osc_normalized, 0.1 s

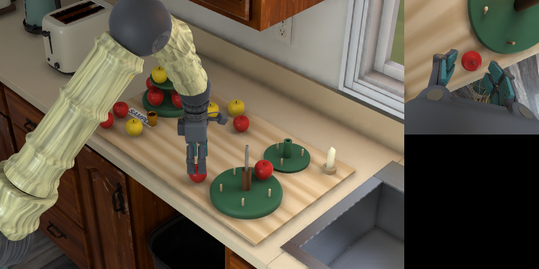R 684 -304 996, 0 0 -100, -87 -50 0, 67. Camera -479 -1105 2112, 67 45 -59, 55 -84 -2

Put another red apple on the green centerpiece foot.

[-0.001, -0.001, -0.066, 0.000, 0.000, 0.000, -0.20]
